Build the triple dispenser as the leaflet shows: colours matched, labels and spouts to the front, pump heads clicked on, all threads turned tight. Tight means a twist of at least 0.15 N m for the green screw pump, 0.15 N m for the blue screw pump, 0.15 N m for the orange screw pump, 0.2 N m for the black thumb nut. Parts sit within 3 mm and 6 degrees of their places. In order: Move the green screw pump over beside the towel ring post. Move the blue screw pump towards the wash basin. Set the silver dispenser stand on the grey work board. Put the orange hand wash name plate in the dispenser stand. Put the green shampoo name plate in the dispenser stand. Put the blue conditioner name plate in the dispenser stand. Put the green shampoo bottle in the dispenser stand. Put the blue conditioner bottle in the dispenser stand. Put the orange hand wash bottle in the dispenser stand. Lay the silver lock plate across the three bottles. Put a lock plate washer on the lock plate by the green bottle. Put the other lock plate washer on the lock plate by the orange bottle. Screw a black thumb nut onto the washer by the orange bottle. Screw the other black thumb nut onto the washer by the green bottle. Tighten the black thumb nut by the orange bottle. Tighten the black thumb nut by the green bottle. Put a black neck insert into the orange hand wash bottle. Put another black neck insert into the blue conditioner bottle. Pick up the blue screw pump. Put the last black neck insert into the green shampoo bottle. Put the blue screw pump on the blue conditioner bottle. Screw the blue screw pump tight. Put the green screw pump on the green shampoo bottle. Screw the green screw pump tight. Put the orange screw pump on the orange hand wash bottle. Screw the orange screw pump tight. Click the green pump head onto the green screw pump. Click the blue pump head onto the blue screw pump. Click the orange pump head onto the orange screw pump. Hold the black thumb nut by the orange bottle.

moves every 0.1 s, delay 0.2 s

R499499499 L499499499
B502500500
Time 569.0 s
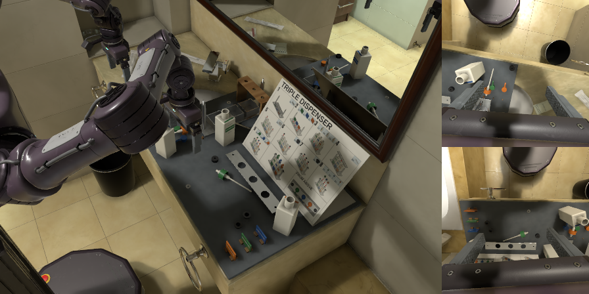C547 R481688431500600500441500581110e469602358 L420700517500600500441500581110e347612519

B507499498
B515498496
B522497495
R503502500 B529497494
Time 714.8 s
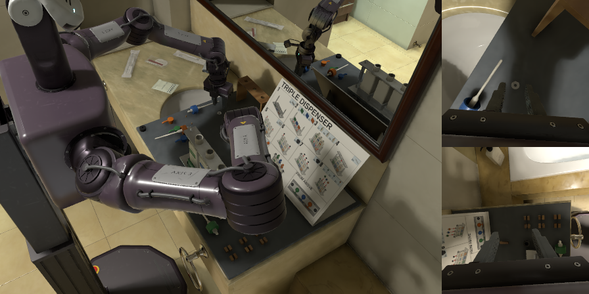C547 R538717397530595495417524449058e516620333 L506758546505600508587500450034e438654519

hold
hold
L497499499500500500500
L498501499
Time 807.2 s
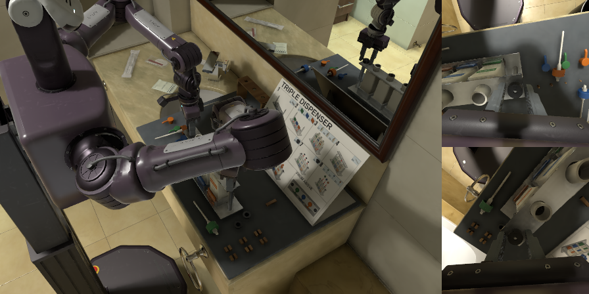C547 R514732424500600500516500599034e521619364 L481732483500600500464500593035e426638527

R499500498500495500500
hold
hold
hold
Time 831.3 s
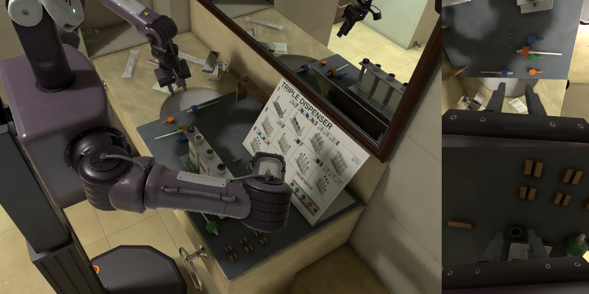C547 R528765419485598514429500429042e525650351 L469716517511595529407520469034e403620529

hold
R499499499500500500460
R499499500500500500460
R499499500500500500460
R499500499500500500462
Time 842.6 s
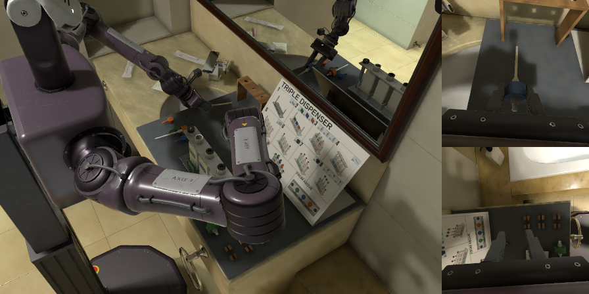C547 R538717397530595495417524449036e517625332 L500751533555580524546495412035e401654533

L540480468487503515500
L534482472489502514500
L527486477492502511500
L519498485495501507500
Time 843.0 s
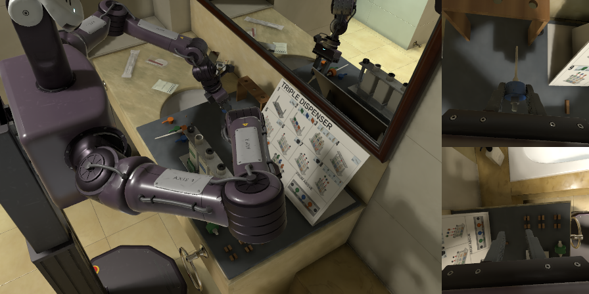C547 R538717397530595495417524449036e517625332 L516743521537593508545490411035e421652529

L512510493497501503500
L513512501
L518506508
L521503509500500500500
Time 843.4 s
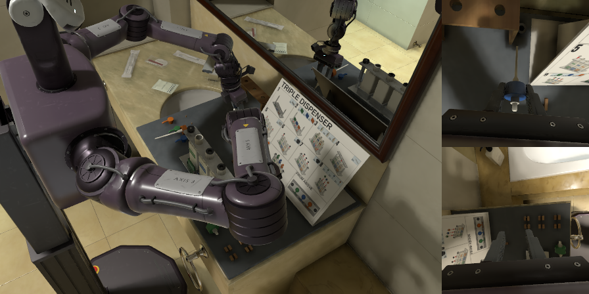C547 R538717396530595495417524449036e517625332 L526743514525597499544487411035e437652521

L522502508
L519501507
L513501505
L506500503
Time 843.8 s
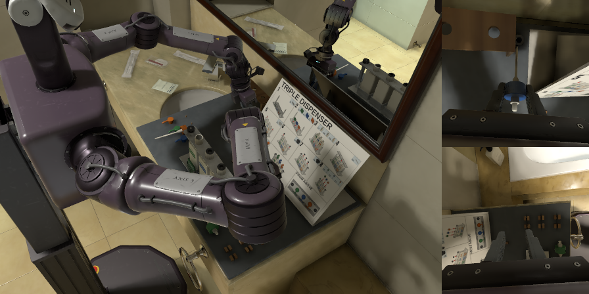C547 R538717397530595495417524449036e517625332 L535745518525597498544487411035e447654512

hold
hold
hold
hold
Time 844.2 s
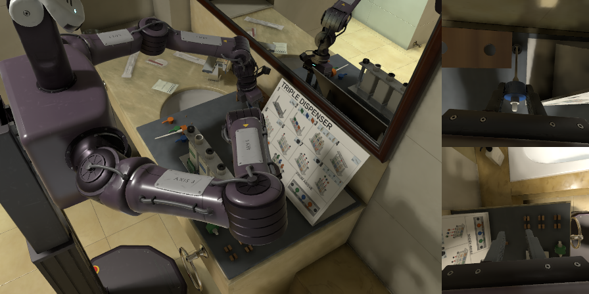C547 R538717396530595495417524449036e517625332 L540746519525597498544487411035e452655507

hold
L497499500
L496499500
hold
hold
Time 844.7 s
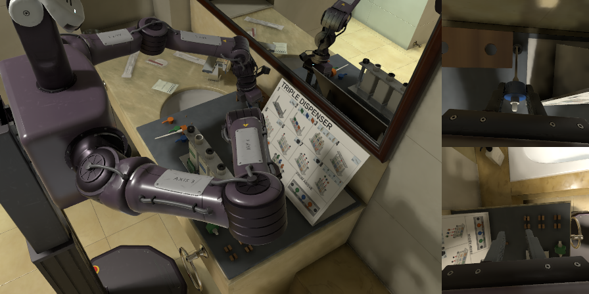C547 R538717396530595495417524449036e517625332 L539746520525597498544487411035e451655507

hold
L498503497
L498507495
L498508496
L498507499
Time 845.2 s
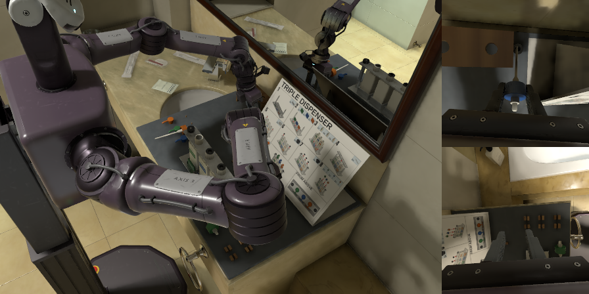C547 R538717396530595495417524449036e517625332 L539746519525597498544487411035e451655507

hold
L496501499
L493499497
L489499495
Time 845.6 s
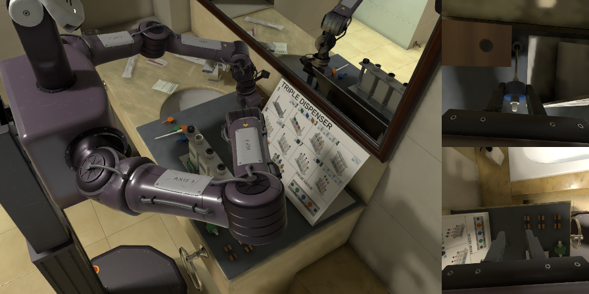C547 R538717396530595495417524449036e517625332 L539749518525597498544487411035e452657506

L486498494
L484499493
L481500491
L478500489499500500500
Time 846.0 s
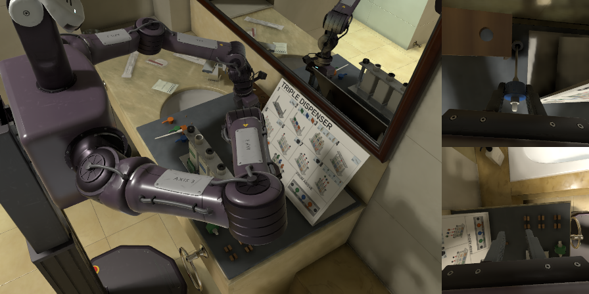C547 R538717396530595495417524449036e517625332 L536749517525597498544487411035e448657511

L476498488
L474498488498500500500
L473498489496501501500e481497513
L473498491494503501500e482497512
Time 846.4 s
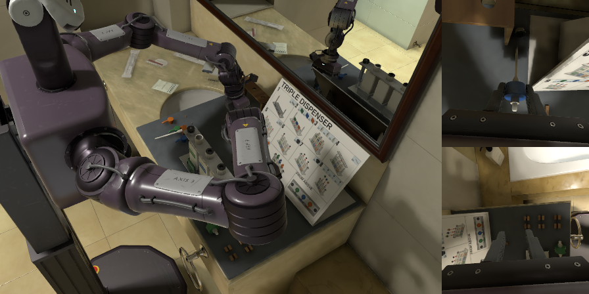C547 R538717396530595495417524449036e517625332 L527749512526597498544486411035e439656518

L473497492493503501500
L473497492492503502500
L472497492492503502500
L472497492492503502500
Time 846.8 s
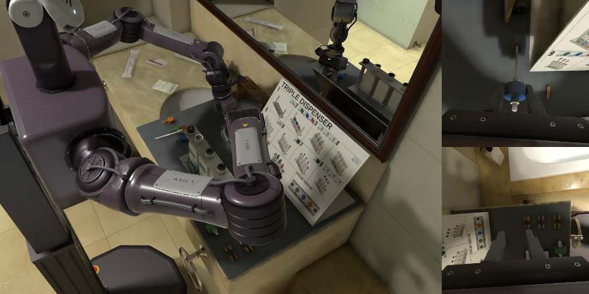C547 R538717396530595495417524449036e517625332 L516748508524596490542480411035e429655525

L472497491492503503500
L473496491493503503500
L478497493494503502500
L484498495496502502500
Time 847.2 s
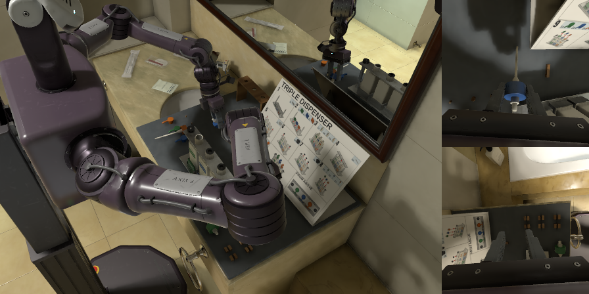C547 R538717397530595495417524449036e517625332 L504747505520595477539471412035e420655529

L491499497
L497499498499500501500
L499495499
L499490500
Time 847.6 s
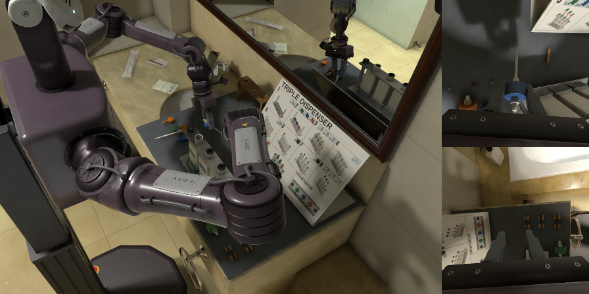C547 R538717397530595495417524449036e517625332 L497747502517594471537467413035e415655530

L499489500
L499490499
hold
hold
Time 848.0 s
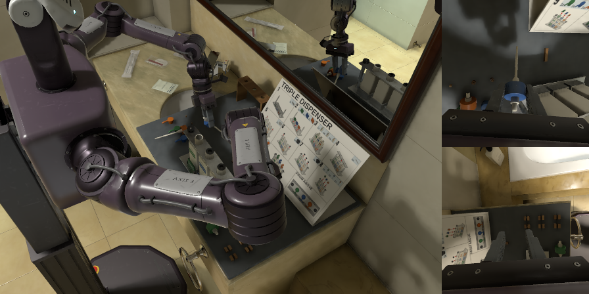C547 R538717397530595495417524449036e517625332 L496744502516594470537466414035e414654531

L499499500
hold
hold
hold
L500500499
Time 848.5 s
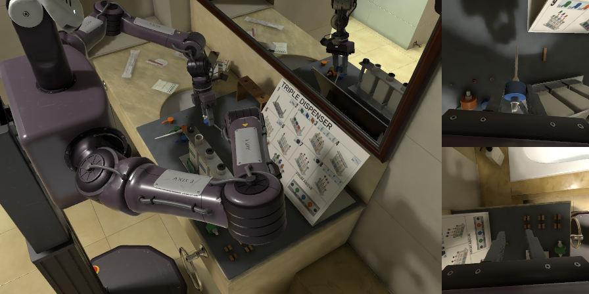C547 R538717397530595495417524449036e517625332 L496742502516594470537466414035e414654531

hold
L500499499
hold
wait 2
L505501501505498496500
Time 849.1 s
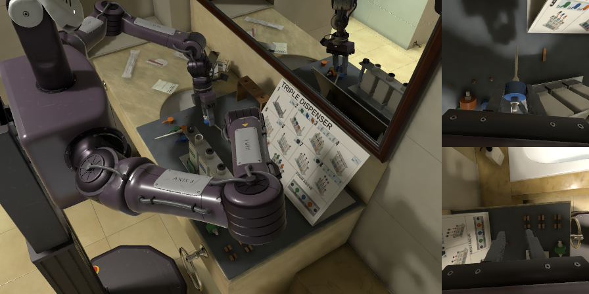C547 R538717397530595495417524449036e517625332 L497742502516594470537466414035e415654531

L511502503511497492500
L517502504516495487500
L523501505520493483500
L526500506522493481500e502504499
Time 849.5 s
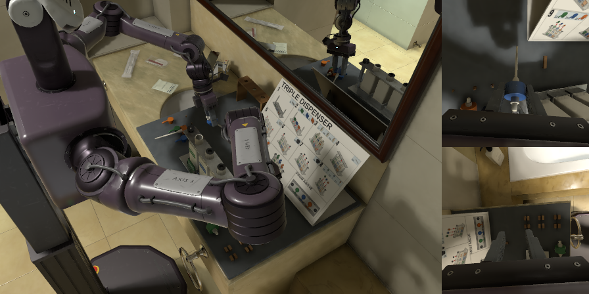C547 R538717397530595495417524449036e517625332 L501743503525595482537473411035e414654531

L526500506522493481500e506506498
L525500505521493481500e510509496
L522499505519494482500
L515498504515495486500
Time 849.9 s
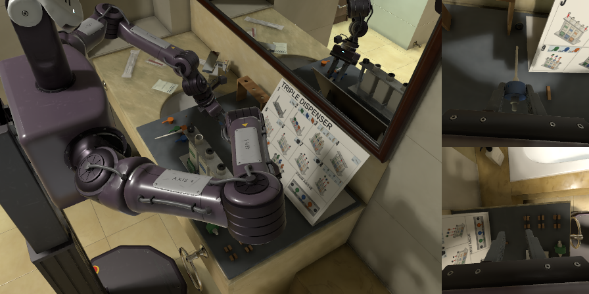C547 R538717397530595495417524449036e517625332 L512744506551585515542491410035e414656531

L508499502510497491500
L504499501
L501499500501500498500
hold
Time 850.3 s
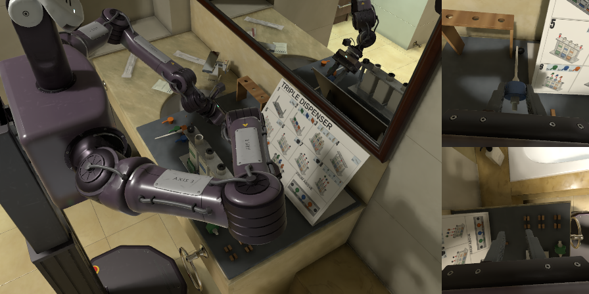C547 R538717397530595495417524449036e517625332 L518743507563570533547500412035e417659529

hold
L501507502500503501500
L504517506499506502500
L507526509499509502500
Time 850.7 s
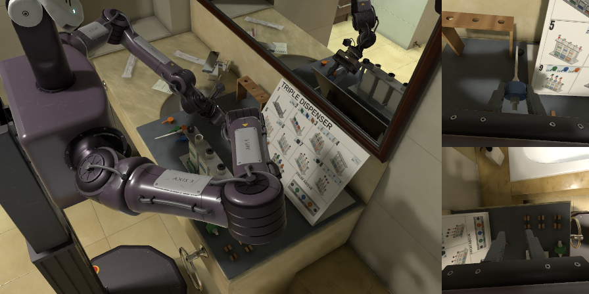C547 R538717397530595495417524449036e517625332 L519744507564569533546500411035e418659529

L508531511498511503500
L509526510498509502500
L510517508499505501500
L510510505500503500500
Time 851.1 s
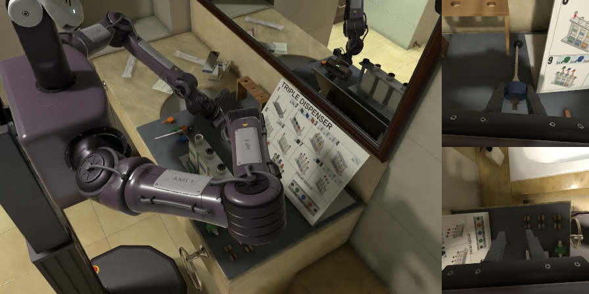C547 R538717397530595495417524449036e517625332 L523756512565573523534500406035e419661528

L509506503
L505502502
hold
hold
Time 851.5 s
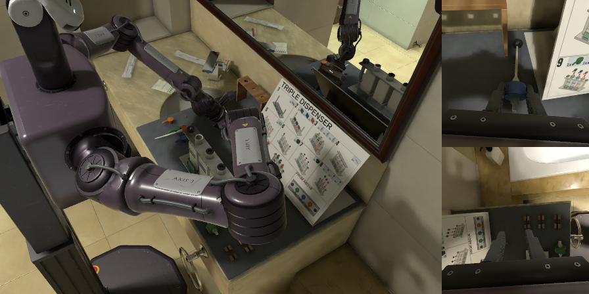C547 R538717397530595495417524449036e517625332 L527760514565573520530499405035e423664526

hold
hold
L503500501
L507501502
L509502503
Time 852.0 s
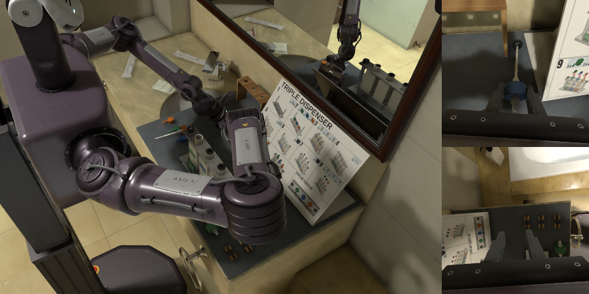C547 R538717397530595495417524449036e517625332 L528760514565573520530499405035e423664525

L510502503
L510502503
L510502503
L509501503
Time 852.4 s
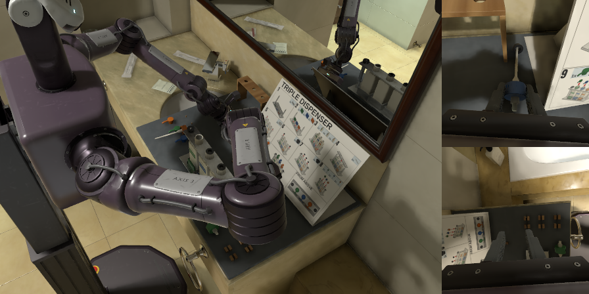C547 R538717397530595495417524449036e517625332 L532761516565573520530499405035e427665524

L508501502
L504500502501500499500
L499499501502500497500
L497499501502500495500
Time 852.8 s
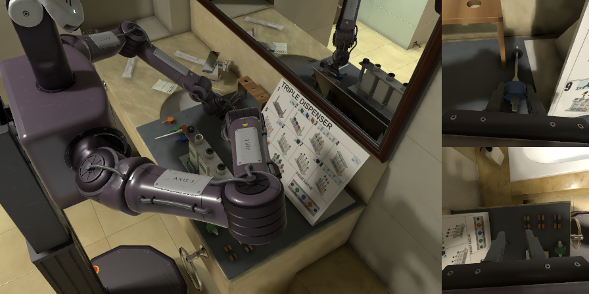C547 R538717397530595495417524449036e517625332 L537763517565573520530499405035e430667521

L498499501501501494500
L498498500501501495500
L497498500502501495500
L497498501502502495500
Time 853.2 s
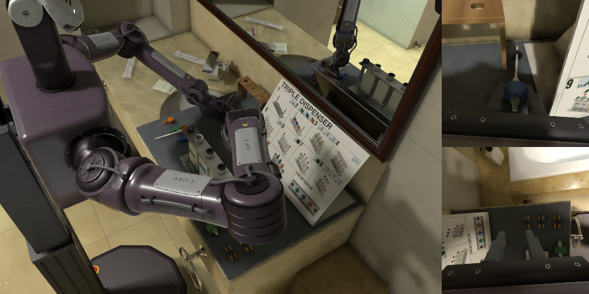C547 R538717397530595495417524449036e517625332 L536762517570568521529500404035e429668522

L497498501501503495500
L496497501501503495500
L496497501501502495500
L497497501501502496500
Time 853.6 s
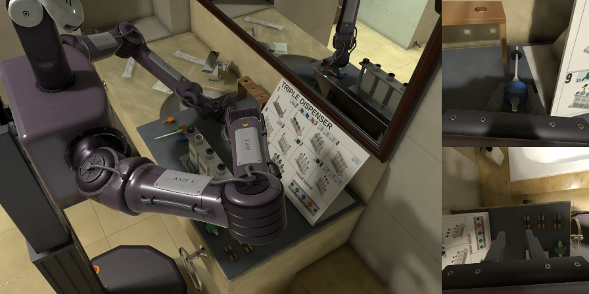C547 R538717397530595495417524449036e517625332 L535762518576561520526500403035e426668523

L497497501501502497500
hold
hold
hold
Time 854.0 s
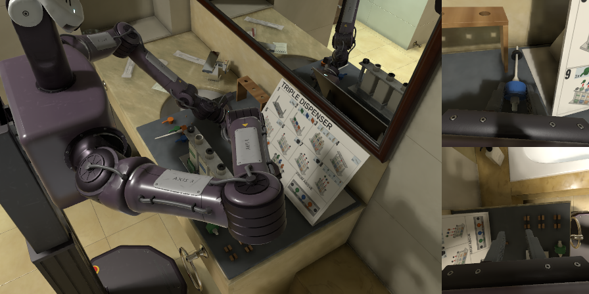C547 R538717397530595495417524449036e517625332 L534761518579558519523500403035e424669524

L494498499500503499500
L488497498500506498500e495495504
L481497498501509498500e489493507
L477496497501511498500e481497508
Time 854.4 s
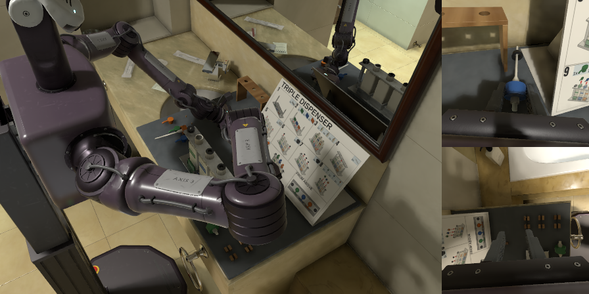C547 R538717396530595495417524449036e517625332 L533761518580557517521500402035e423668524

L475496499500513498500e477500508
L477496500500514498500e479497507
L479498501500514499500
L481498502500514500500
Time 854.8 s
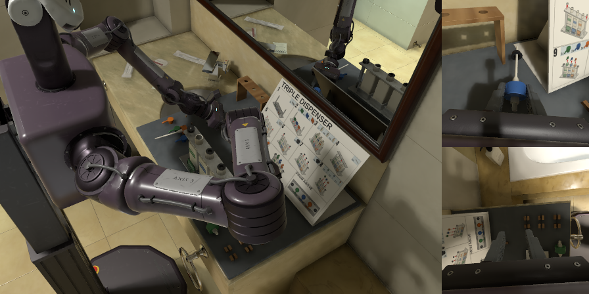C547 R538717397530595495417524449036e517624332 L523759518584555503503500400035e415666528

L481498502500514500500e485499503
L481499502500514500500
L479500500500514500500
L478500497500514500500
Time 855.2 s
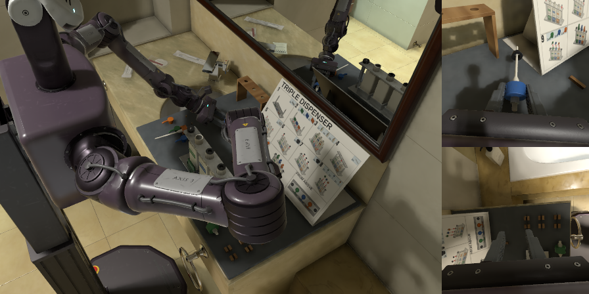C547 R538717397530595495417524449036e517624332 L515759518583554485482500402035e407664530

L476501494500514500500e489499502
L474503492500514501500e489502501
L474504490500513502500
L476504489501512502500
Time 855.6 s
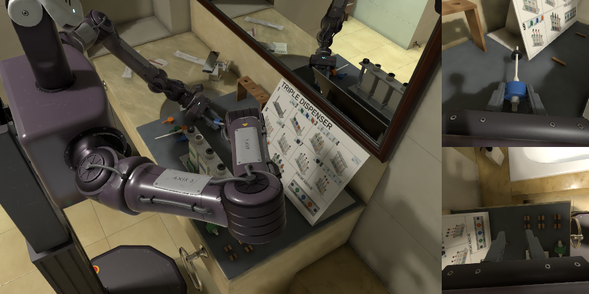C547 R538717397530595495417524449036e517625332 L505760517577554468461501408035e402662531

L480504489504510506500e498494502
L484503490506508510500e497492502
L490499493508506512500e501490502
L494496495509504514500e507487502
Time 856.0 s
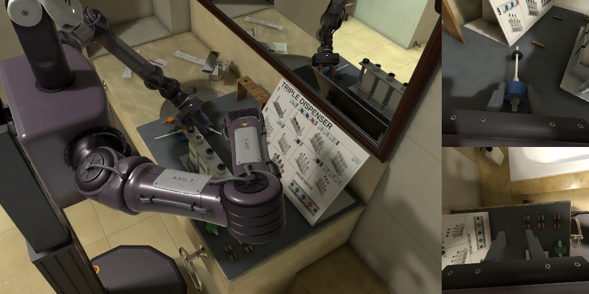C547 R538717397530595495417524449036e517625332 L495762513567561457446501416035e398660532

L499492496509502514500e514485502
L502489496509501514500
L503487496510501514500
L503485496510500514500
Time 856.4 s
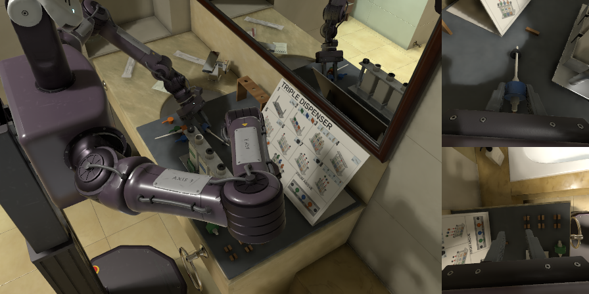C547 R538717397530595495417524449036e517625332 L493759511549580465442500419035e401653533

L505485495510500514500
L506485495510500514500
L507485494509500514500
L507486494509500514500
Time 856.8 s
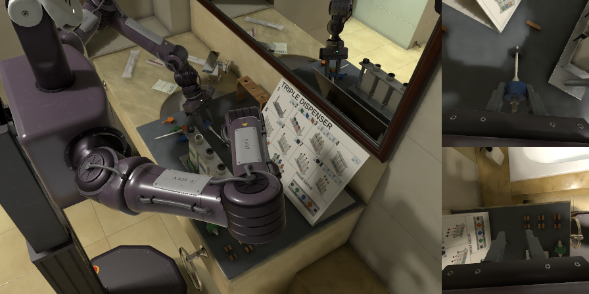C547 R538717397530595495417524449036e517625332 L495754510533592476441500419035e408647533

L508487493510500514500
L509487493510500514500
L509488493510500514500
L509489492510500514500
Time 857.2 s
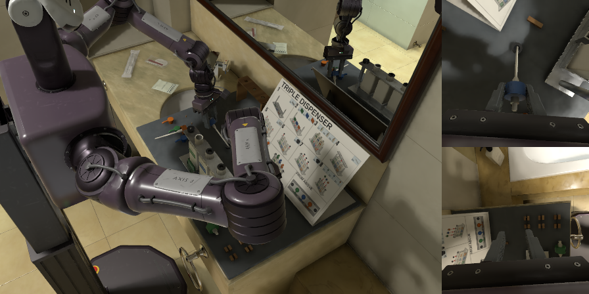C547 R538717397530595495417524449036e517625332 L498748507512599490441499419035e424641528

L509490492510500514500
L510491492509500514500
L510492492509500513500e543499455
L509493492509500512500e539503452
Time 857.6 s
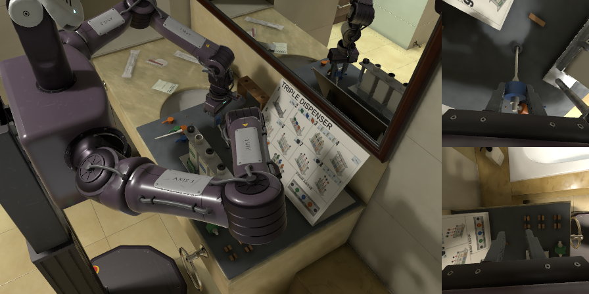C547 R538717396530595495417524449036e517625332 L503743504490599505442499419035e443637516

L507495494507500509500e529508459
L503497495505500506500
L500498498
hold
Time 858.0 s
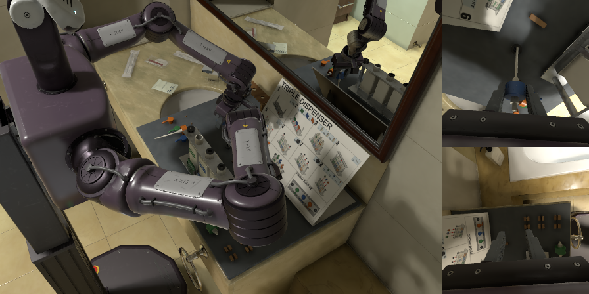C547 R538717396530595495417524450036e517625332 L507741501474595517442499418035e459638497

hold
hold
L499499500
hold
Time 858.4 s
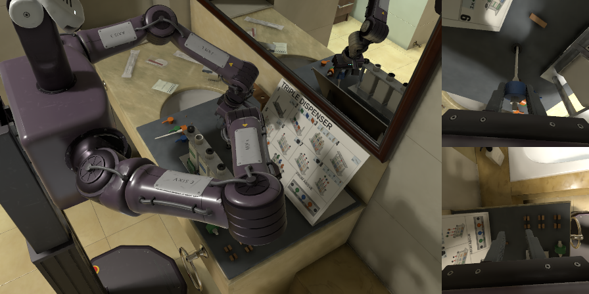C547 R538717397530595495417524449036e517625332 L508741501473595518442499418035e461639494

R498499503500500500507 L497495500
R496499508501501501500 L496487501
R493503520503503502500 L493480504499498499500
R490511536504505502500 L488477506499493496500
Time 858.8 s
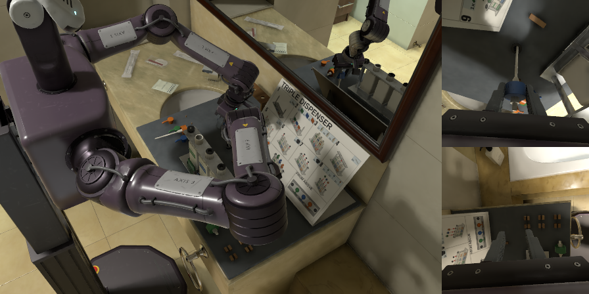C547 R538717397530595495417523450036e517625332 L508739500473595518442499419035e460638495

R488518547505506503500 L478478511497485492500e470474535
R486520553506507505500 L466481516495475488500
R485520554506508505500 L459482517492469486500
R484520554506508505500e506513547 L457481517490466486500
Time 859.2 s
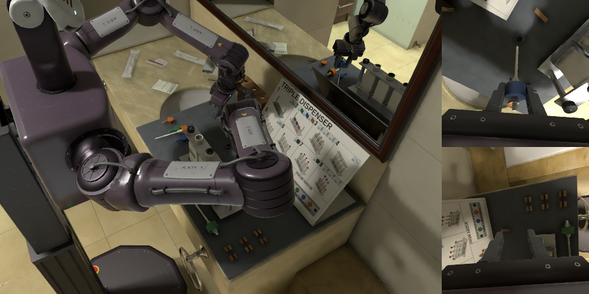C547 R534723414525597499412522458043e522626345 L501730504480597511457501410035e452629505

R485520553507507505500e502514546 L458480517488466488500
R486521551507507505500 L459480517487466490500
R487521551506508505500 L462482515487469493500
R488520552506508505500 L468484512488474495500
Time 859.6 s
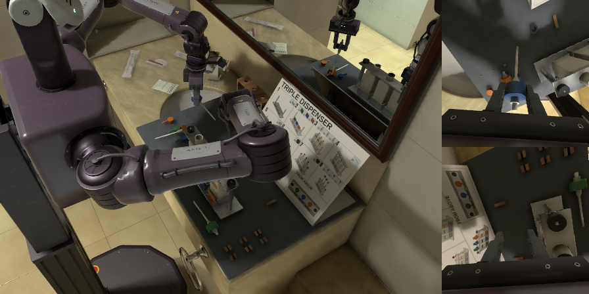C547 R527732438517598505406518471043e524631366 L483722512500599490506490401035e418627528

R488521552506507505500 L476488509490481497500
R488521551506507505500e488522541 L485492506493488498500
R488521551505508506500e483523543 L492496502497493499500
R488520551505508506500e479524541 L497499499499497500500e498500500
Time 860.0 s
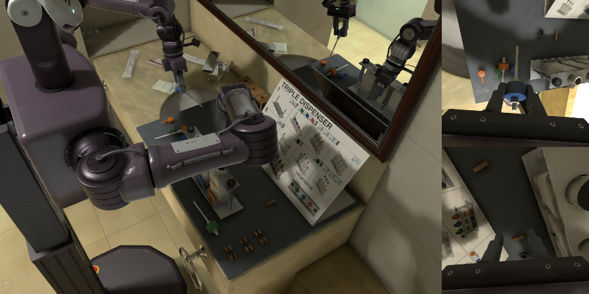C547 R522742462510599512402512483043e522642384 L470716518513596475539472412035e389633533

R488519549505507505500e475524540 L499499499
R489517545505506505500e473523536
R491514535504505504500e474519530
R495508523503504502500
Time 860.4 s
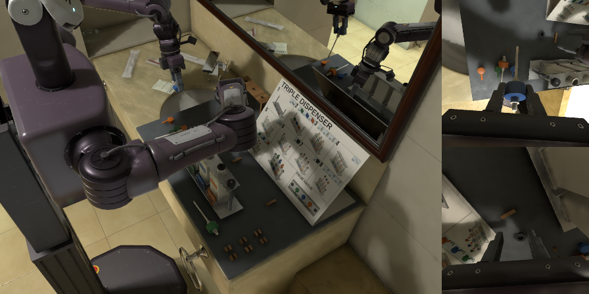C547 R516752485503598517400503496043e513651402 L469715519515595474543470415035e385634533

R498503511502502501500
R500501502
hold
hold
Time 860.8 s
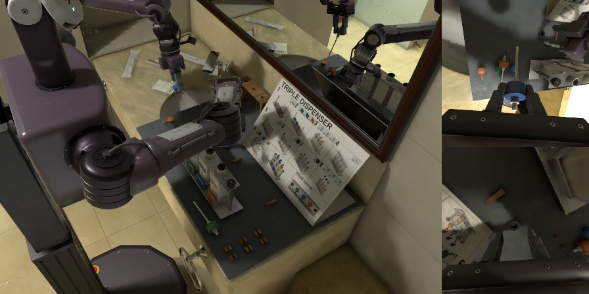C547 R514755495500598521400500500043e505657411 L469715519515595474543470415035e385634533

R499499498
hold
hold
hold
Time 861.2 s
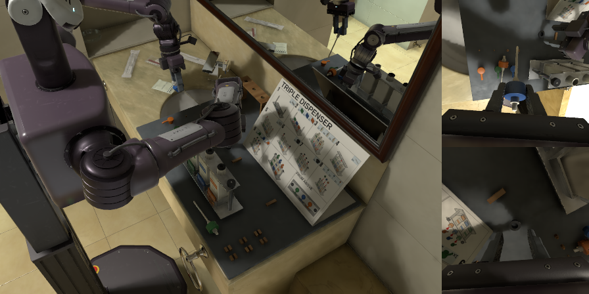C547 R514755495500598521400500500043e505657412 L469715518515595474543470414035e385634533

R499499497
hold
hold
hold
R500505501
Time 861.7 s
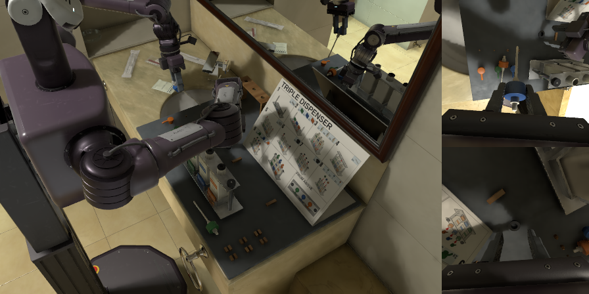C547 R514755494500598521400500500043e505657411 L469715518515595474543470415035e385634533

R500512503
R500518503
R500519503
R500516502
